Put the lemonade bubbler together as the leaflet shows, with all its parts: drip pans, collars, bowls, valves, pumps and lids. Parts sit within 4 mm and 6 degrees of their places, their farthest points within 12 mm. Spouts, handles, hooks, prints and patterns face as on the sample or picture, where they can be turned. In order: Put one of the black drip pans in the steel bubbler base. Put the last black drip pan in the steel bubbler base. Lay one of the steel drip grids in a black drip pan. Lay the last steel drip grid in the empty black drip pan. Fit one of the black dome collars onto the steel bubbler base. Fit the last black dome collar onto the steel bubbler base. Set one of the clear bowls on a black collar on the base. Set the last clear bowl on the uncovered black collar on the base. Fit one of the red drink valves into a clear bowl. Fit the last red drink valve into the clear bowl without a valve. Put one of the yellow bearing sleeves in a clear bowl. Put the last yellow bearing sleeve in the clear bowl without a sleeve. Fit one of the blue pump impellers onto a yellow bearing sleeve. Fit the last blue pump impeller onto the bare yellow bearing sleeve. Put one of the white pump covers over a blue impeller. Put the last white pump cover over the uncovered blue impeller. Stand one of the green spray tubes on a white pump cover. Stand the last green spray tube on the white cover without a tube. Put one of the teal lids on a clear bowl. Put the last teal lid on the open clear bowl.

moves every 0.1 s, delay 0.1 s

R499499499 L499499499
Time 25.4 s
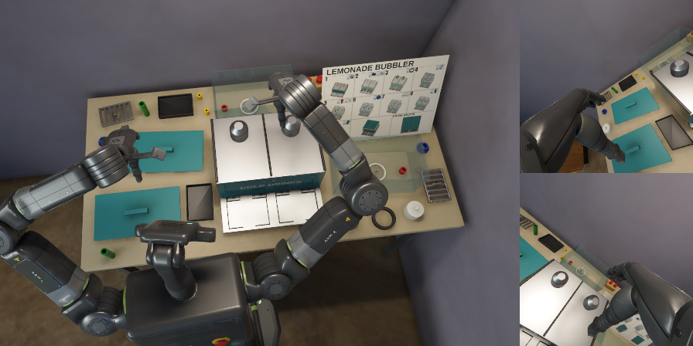C568 R507732390500600500481500598096t515488623i521606624m504606625r487607622l472604602e558734329 L416735354500600500519500402096t515512623i521394624m504394625r487393622l472396602e352716304

hold
R497499499500500501500
R493500498499500504500
R489502498498499507500
R485503498497499509500
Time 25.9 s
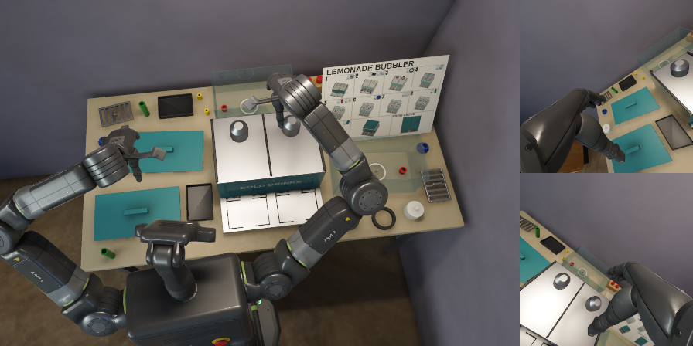C568 R504733390493600498480501598096t515488623i521606624m504606625r487607622l472604602e558735330 L416735354500600500519500402096t515512623i521394624m504394625r487393622l472396602e352716304

R481503497496500512500e501503501
R477503496495500515500e502504501
R474502494493500518500e502505502
R472501493490500521500e503507502
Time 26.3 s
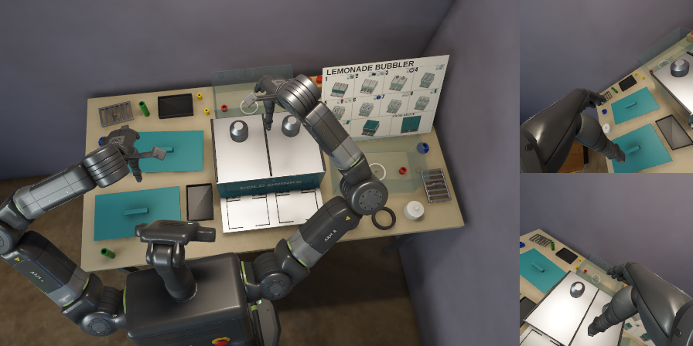C568 R495734389474596491480504598096t515488623i521606624m504606625r487607622l472604602e559737330 L416735354500600500519500402096t515512623i521394624m504394625r487393622l472396602e352716304

R469500492488501523500e503509503
R467497490485502526500e503510504
R467493489483502528500e504511503
R468488488479503530500e504512503 L499499498
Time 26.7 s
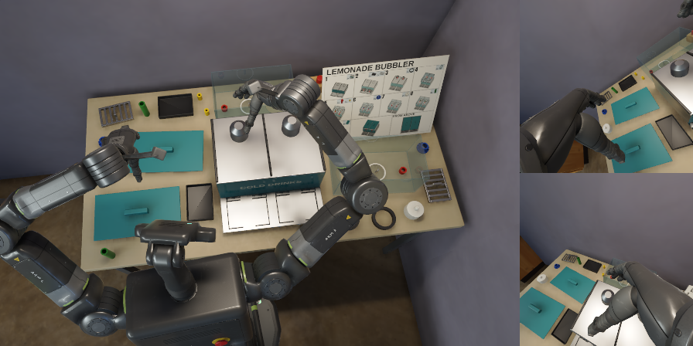C568 R478732384437572472478518596096t515488623i521606624m504606625r487607622l472604602e560741332 L416735354500600500519500402096t515512623i521394624m504394625r487393622l472396602e352716304

R470483488475504531500e503512504
R473478489471505533500e505513502
R478473491467505534500e506514501
R484470495462506535500e505514502
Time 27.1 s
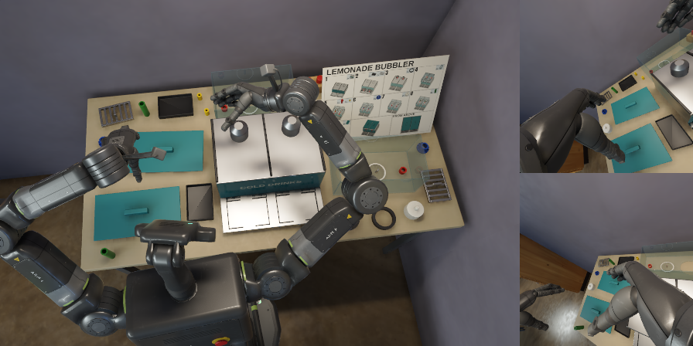C568 R468722380413525458470542586096t515488623i521606624m504606625r487607622l472604602e562746332 L416735354500600500519500402096t515512623i521394624m504394625r487393622l472396602e352716304

R490467502458505534500e505514501
R497466509453505535500e505514501
R505467516450504535500e505514501
R512471523448503534500e505513500
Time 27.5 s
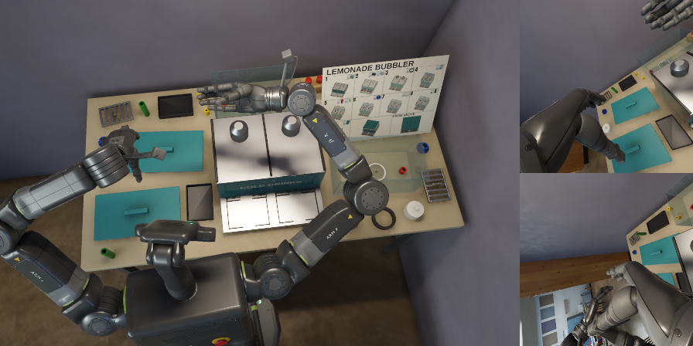C568 R467704386419446477442568545096t515488623i521606624m504606625r487607622l472604602e564751333 L416735354500600500519500402096t515512623i521394624m504394625r487393622l472396602e352716304

R518477530446501534500e505513499
R522485535445499533500
R525493539445498532500
R526501539446497532500
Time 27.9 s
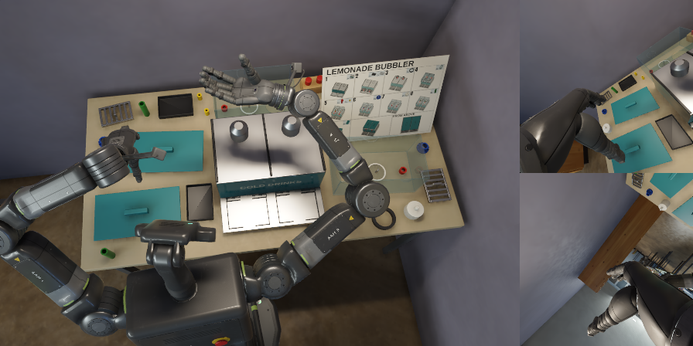C568 R479698404455418535412547495096t515488623i521606624m504606625r487607622l472604602e566757332 L416735354500600500519500402096t515512623i521394624m504394625r487393622l472396602e352716304

R525510538446496531500e505508497
R523518536448495530500e505505496
R520524533449494530500e505504497
R516533530450493529500e503506498
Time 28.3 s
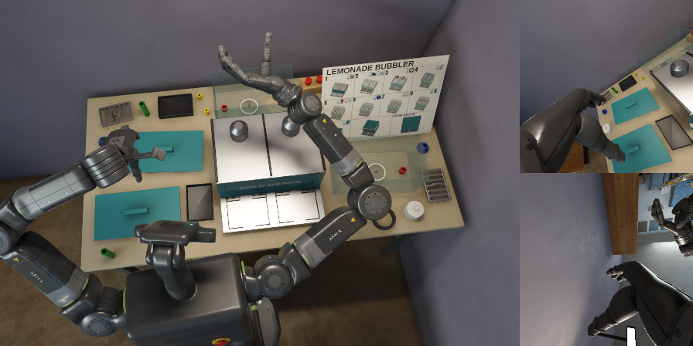C568 R489706419480445581404497474096t515488623i521606624m504606625r487607622l472604602e568760331 L416735354500600500519500402096t515512623i521394624m504394625r487393622l472396602e352716304

R513536524451493528500e503505497
R509538517452494527500
R505542511452495526500e503504497
R503545507451495525500e502504499
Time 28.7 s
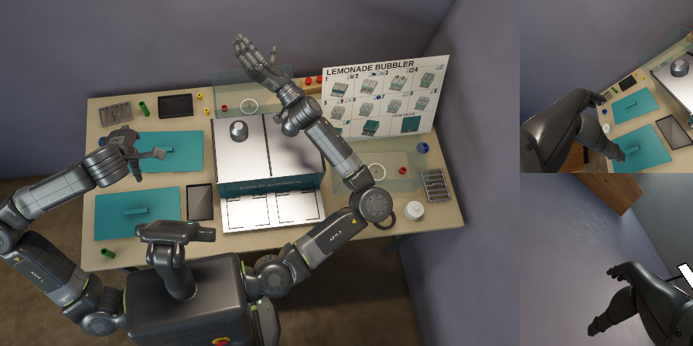C568 R494728429481512598422438493096t515488623i521606624m504606625r487607622l472604602e570762329 L417735354500600500519500402096t515512623i521394624m504394625r487393622l472396602e352716304

R501548501450496524500e502504498
R501545494452498519500e502504498
R503536489457501513500e501503499
R506528486464502507500e500502500
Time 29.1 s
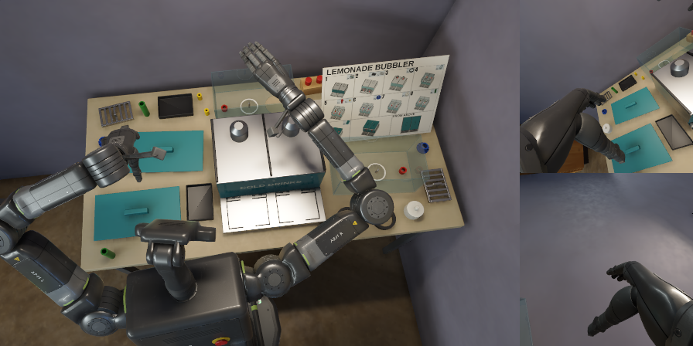C568 R495748426470563571440429538096t515488623i521606624m504606625r487607622l472604602e571763328 L417735354500600500519500402096t515512623i521394624m504394625r487393622l472396602e352716304

R509520486472503502500e499503502
R512515487477504498500e498502503
R515512488480505496500e499503502
R517507488483505496500e498502503
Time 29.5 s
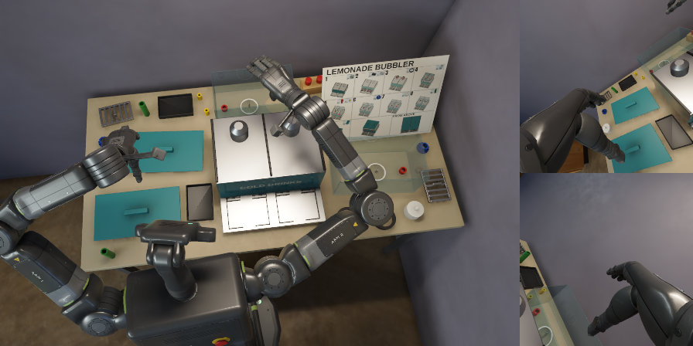C568 R501756420475584549442446562096t515488623i521606624m504606625r487607622l472604602e570764329 L416735354500600500519500402096t515512623i521394624m504394625r487393622l472396602e352716304

R518506487485505495500e498502503
R518505487486505495500e498502503
R518503487488505495500e498502503
R517504487489504495500e499502502
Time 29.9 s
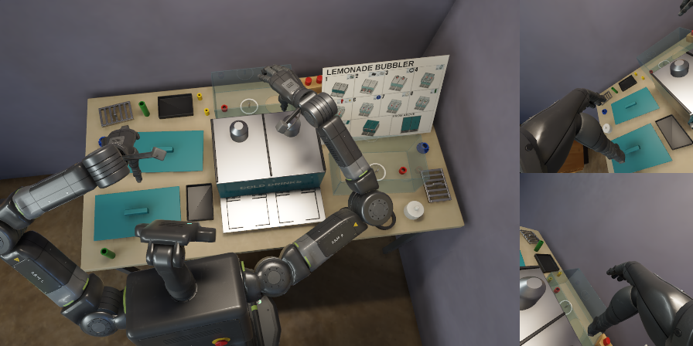C568 R509759414483593533445463575096t515488623i521606624m504606625r487607622l472604602e570765329 L416735354500600500519500402096t515512623i521394624m504394625r487393622l472396602e352716304

R516502488490504496500e498501503
R515502488491504497500e499502502
R512501489492503497500e498501503
R510500490493503497500e498500503
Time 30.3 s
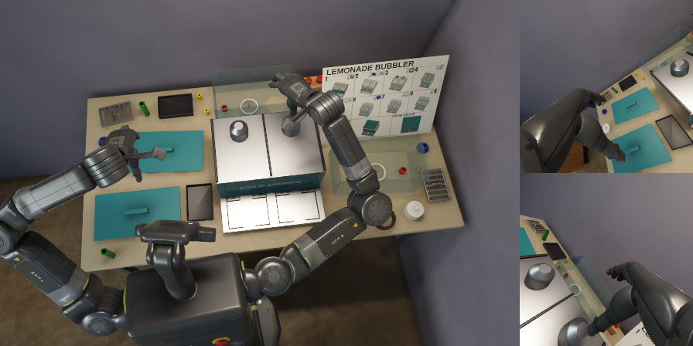C568 R514760410488597522447475581096t515488623i521606624m504606625r487607622l472604602e570766330 L416735354500600500519500402096t515512623i521394624m504394625r487393622l472396602e352716304

R508499491494502498500e499499501
R507500493495502498500e500501500
R505499494497502499500e500501500
R503500496498501499500e499503502
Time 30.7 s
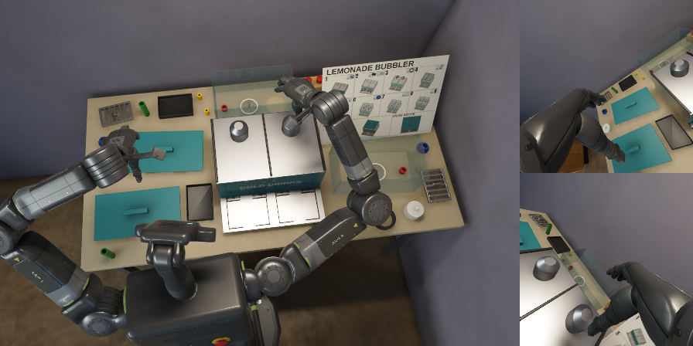C568 R518761407490598516449482584096t515488623i521606624m504606625r487607622l472604602e570766330 L416735354500600500519500402096t515512623i521394624m504394625r487393622l472396602e352716304

Re500501500
hold
hold
hold
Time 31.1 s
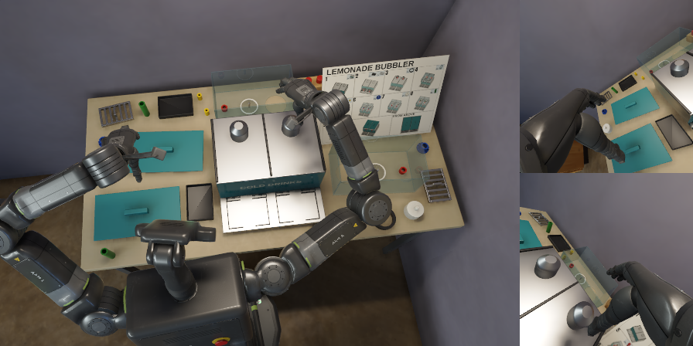C568 R518761407491598515449483584096t515488623i521606624m504606625r487607622l472604602e570766330 L416735354500600500519500402096t515512623i521394624m504394625r487393622l472396602e352716304

hold
hold
hold
R498497498
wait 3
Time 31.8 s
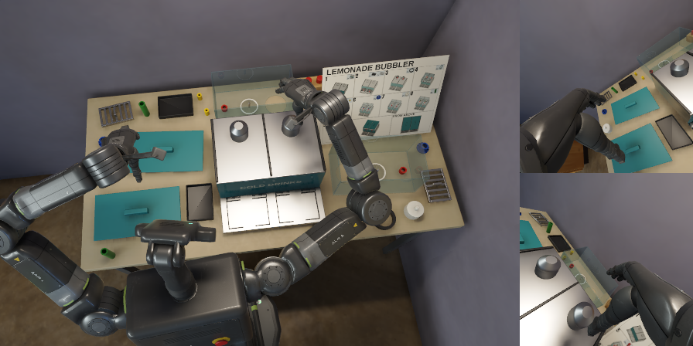C568 R518760406491598515449483584096t515488623i521606624m504606625r487607622l472604602e570766330 L416735354500600500519500402096t515512623i521394624m504394625r487393622l472396602e352716304

hold
Li499500500m500508500r500502501
Li497500500m500530494r500525500l501510505
Li495500500m501552474r501555484l504540505
Li495500500m502550454r502558458l507562483
Lm502528458r502536447l506550456
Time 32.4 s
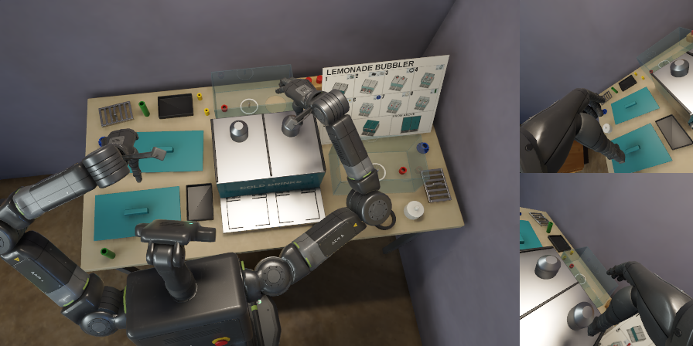C568 R518760406491598515449483584096t515488623i521606624m504606625r487607622l472604602e570766330 L416735354500600500519500402073t515512623i516395624m505453589r489456592l478452597e352716304

Ll503522457
Ll500501475
Lr500500496l500500494
Ll500500498
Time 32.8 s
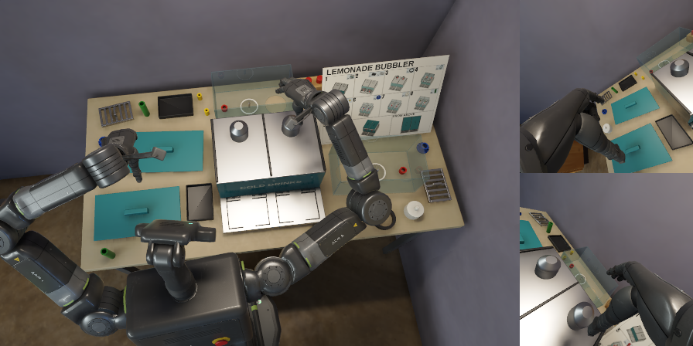C568 R518760406491598515449483584096t515488623i521606624m504606625r487607622l472604602e570766330 L416735354500600500519500402072t515512623i515395624m506456575r490460567l478461562e352716304

L498498501l501500498
L496496505
L492502513
L486517524l500500499
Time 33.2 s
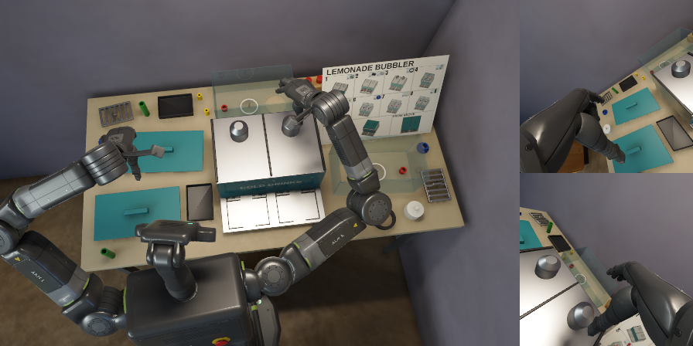C568 R518760406491598515449483584096t515488623i521606624m504606625r487607622l472604602e570766330 L415735357500600500519500402072t515512623i515395624m506456575r490460566l479461560e352717305

L480530533
L477535536
L478534537e488521511
L479534536e490520510
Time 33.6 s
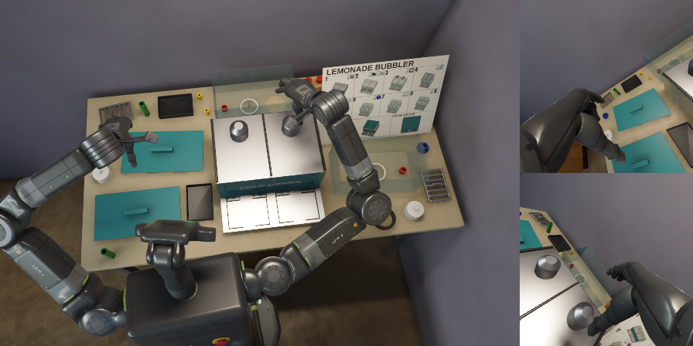C568 R518760406491598515449483584096t515488623i521606624m504606625r487607622l472604602e570766330 L406750374500600499519499402072t515512623i515395624m506456575r490460566l479461560e347726310

L479534536e491521511
L478535537e493523513
L478534537e495522513
L478535537e497523514
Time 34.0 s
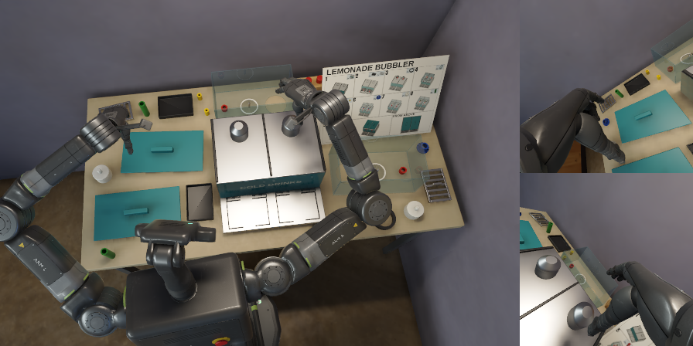C568 R518761406491598515449483584096t515488623i521606624m504606625r487607622l472604602e570766330 L399764389500600499519499402072t515512623i515395624m506456575r490460566l479461560e344735315

L478534537e498521512
L479535537
L479534537
L479534537
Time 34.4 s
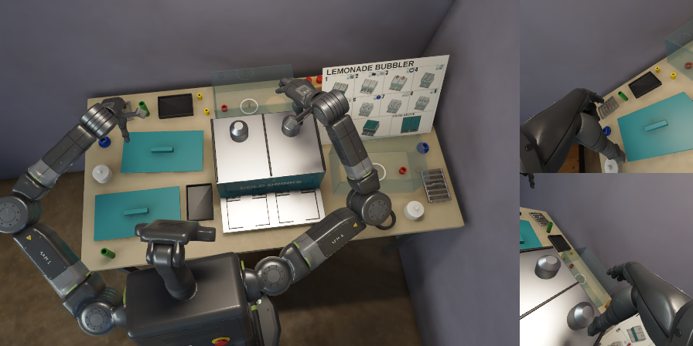C568 R518761406491598515449483584096t515488623i521606624m504606625r487607622l472604602e570766330 L389781407500600499519499402072t515512623i515395624m506456575r490460566l479461560e344744321

L479534536
L478535537
L479534537e515520519
L479534537501499500500e519520520
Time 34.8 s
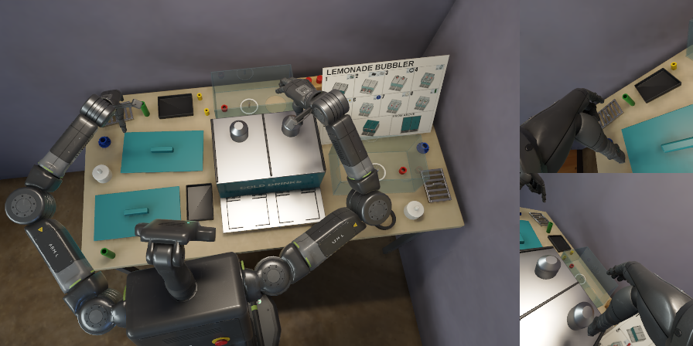C568 R518760406491598515449483584096t515488623i521606624m504606625r487607622l472604602e570766330 L380796424500600499519499402072t515512623i515395624m506456575r490460566l479461560e348754328

L481532535e521521519
L483529530
L487523522
L493515511
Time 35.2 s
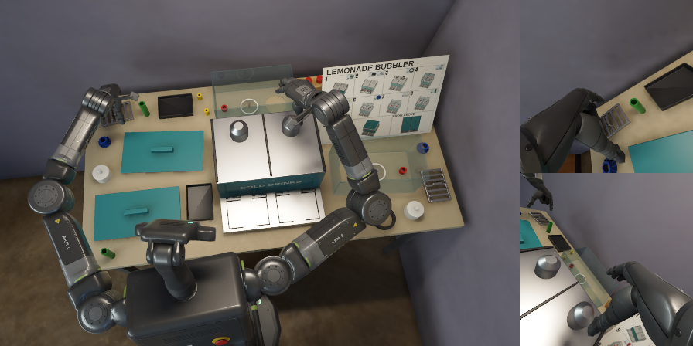C568 R518761407491598515449483584096t515488623i521606624m504606625r487607622l472604602e570766330 L374808435500600499520499402072t515512623i515395624m506456575r490460566l479461560e356762335

L498508503
hold
hold
hold
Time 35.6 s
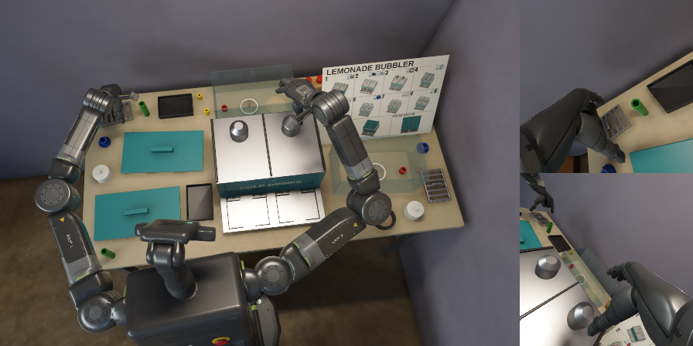C568 R518760406491598515449483584096t515488623i521606624m504606625r487607622l472604602e570766330 L374809436500600500520500402072t515512623i515395624m506456575r490460566l479461560e357763335

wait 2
L499497497
hold
R499498498
hold
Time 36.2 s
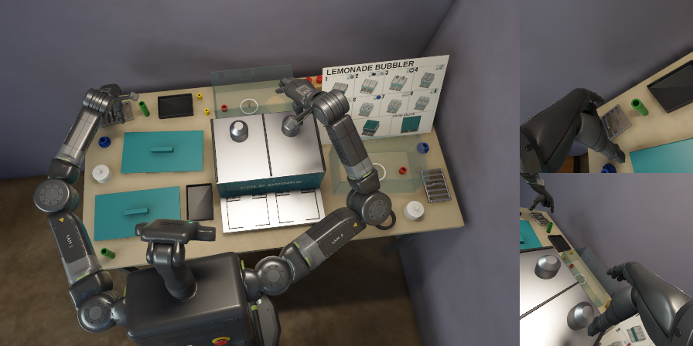C568 R518760406491598515449483584096t515488623i521606624m504606625r487607622l472604602e570766330 L374809435500600500520500402072t515512623i515395624m506456575r490460566l479461560e356763335

hold
hold
Lt500498501i500501501
hold
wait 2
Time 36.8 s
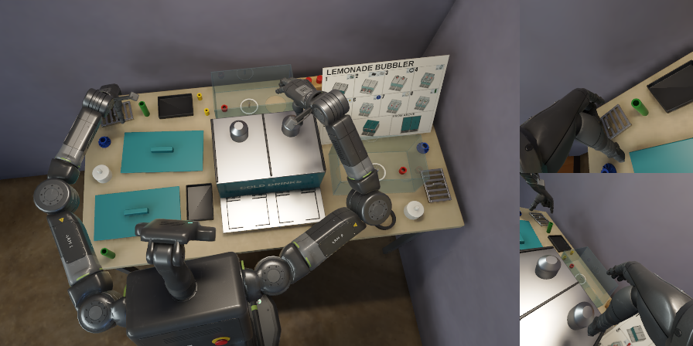C568 R518760406491598515449483584096t515488623i521606624m504606625r487607622l472604602e570766330 L374809435500600500520500402068t515510624i515398625m506456575r490460566l479461560e356763335

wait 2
B501494497
B503482492
B506467485
B507456480
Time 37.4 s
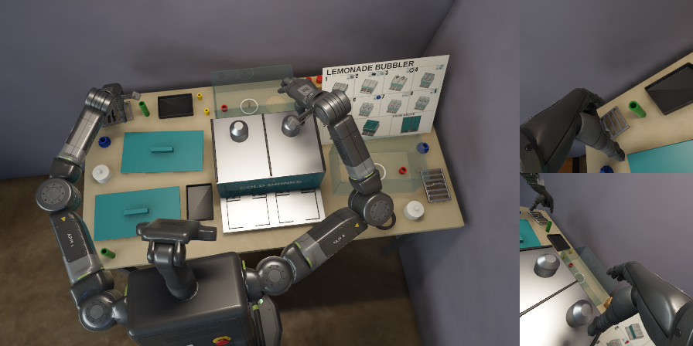C568 R527760407492599515451483585096t515488623i521606624m504606625r487607622l472604602e579766330 L384809439501600500517500402068t515510624i515398625m506456575r490460566l479461560e365763340

B507453479
B507456480
B506467485
B503482492
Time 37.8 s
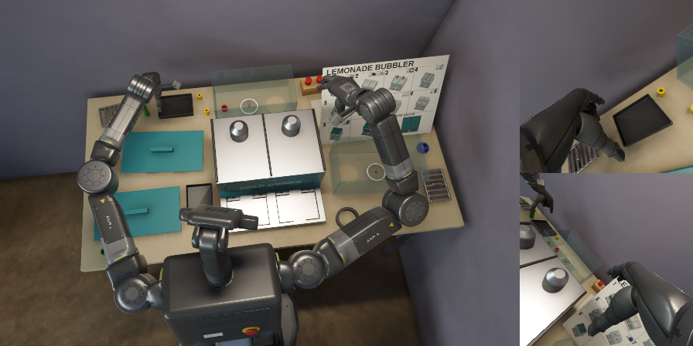C568 R555761409492598515456482588096t515488623i521606624m504606625r487607622l472604602e601766329 L414809449499600500512500401068t515510624i515398625m506456575r490460566l479461560e388763351

hold
hold
hold
hold
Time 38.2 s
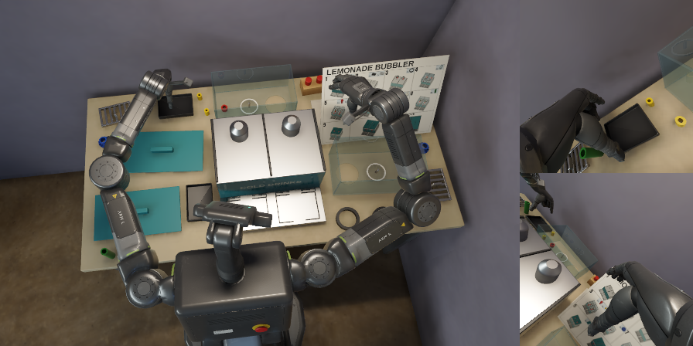C568 R556760408493598516456483588096t515488623i521606624m504606625r487607622l472604602e602766329 L415809450500600500511500401068t515510624i515398625m506456575r490460566l479461560e389763352

hold
hold
hold
hold
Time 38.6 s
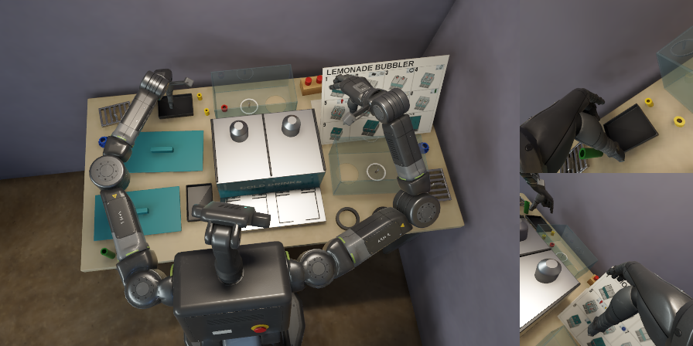C568 R558761409492598516457483588096t515488623i521606624m504606625r487607622l472604602e602766328 L417809450500600500511500401068t515510624i515398625m506456575r490460566l479461560e390763352

hold
hold
R501494495500498500500 L499507498i500499500
R503490489499496499500 L499517498
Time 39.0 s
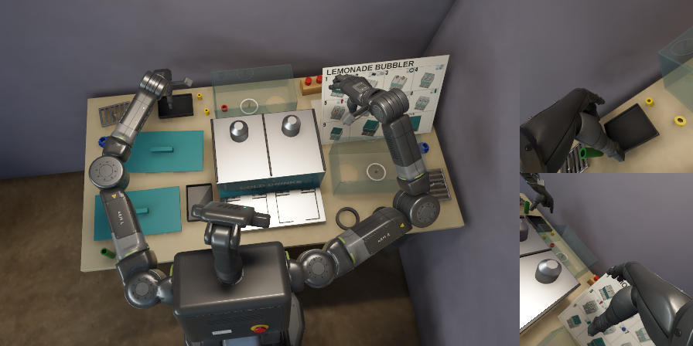C568 R557760409492598515456483588096t515488623i521606624m504606625r487607622l472604602e602766328 L416809450500600500511500401068t515510624i515398625m506456575r490460566l479461560e390764352

R506494476498491498500 L498528498
R510502465496485496500 L499532498
R513507459496483496500 L499525498
R513507458496482496500 L499514498
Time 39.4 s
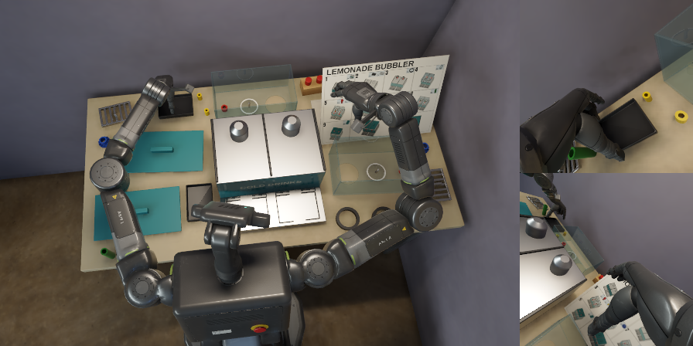C568 R561760396494599510440489579096t515488623i521606624m504606625r487607622l472604602e606767322 L416822450500600500511500401068t515510624i515397625m506456575r490460566l479461560e388770352

R512508457495482496500 L499505498
R512508458495483496500
R511508461495484496500
R509508466496486497500
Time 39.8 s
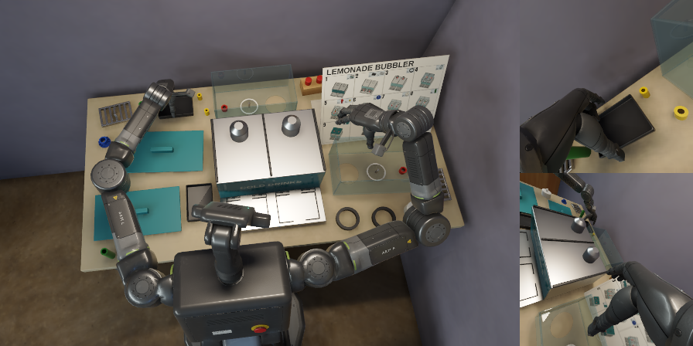C568 R566764380498600504424496564096t515488623i521606624m504606625r487607622l472604602e609769313 L416823450500600500511500401069t515510624i515397625m506456575r490460566l479461560e388771352

R505509479497491498500
R502508491
R500505497499499500500
hold
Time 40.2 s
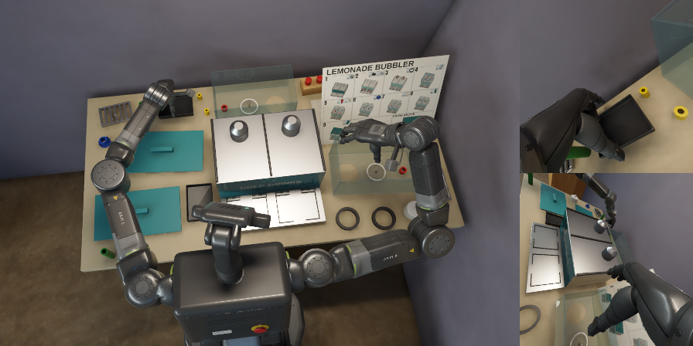C568 R568767373500600500417500556096t515488623i521606624m504606625r487607622l472604602e611770308 L416823450500600500511500401069t515510624i515397625m506456575r490460566l479461560e388771352

hold
hold
L499506499t500502499i500497499
L499514499
L500517499
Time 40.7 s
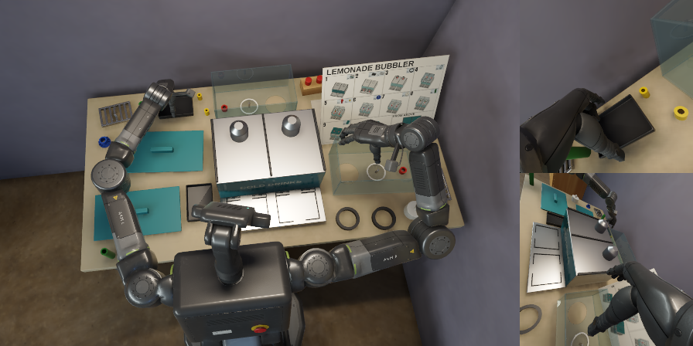C568 R568768372500600500417500556096t515488623i521606624m504606625r487607622l472604602e611770308 L416826450500600500511500401071t515511623i515395624m506456575r490460566l479461560e388772352

L500514500t500497501i500503501
R499498499 L500508500
L500503499
hold
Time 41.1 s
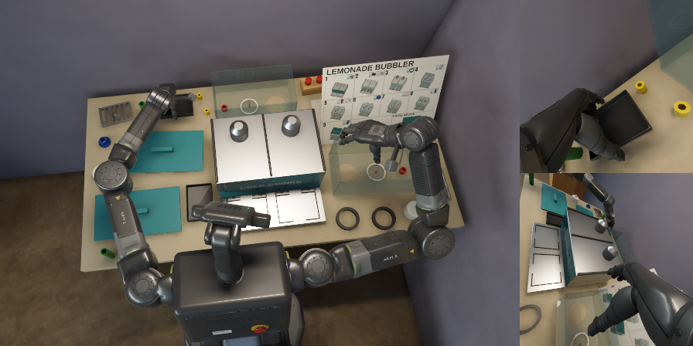C568 R568768373500600500417500556096t515488623i521606624m504606625r487607622l472604602e611770308 L416831450500600500511500401067t515509624i515397625m506456575r490460566l479461560e389775352

L499500498
hold
Lt500494501i500506501
hold
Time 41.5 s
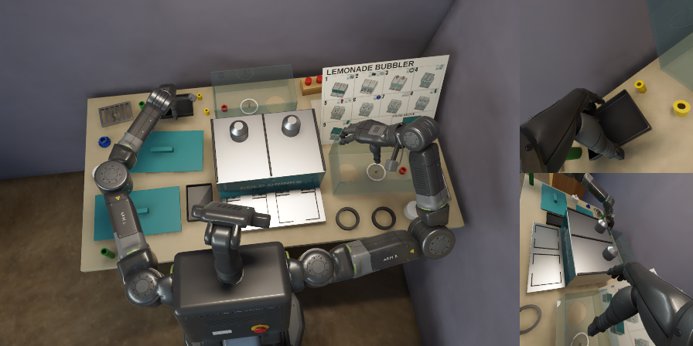C568 R568768373500600500417500556096t515488623i521606624m504606625r487607622l472604602e611770308 L416831450500600500511500401061t515505625i515401625m506456575r490460566l479461560e389775352

Lt500495500i500506500
Lt500497501i500503501m500500499
Lt500492502i500508502m500500497r500500498l500499498
Lt500486502i500514502r500500497l501500497
L499496499t500485502i500515502m500500497l501499497e503496501
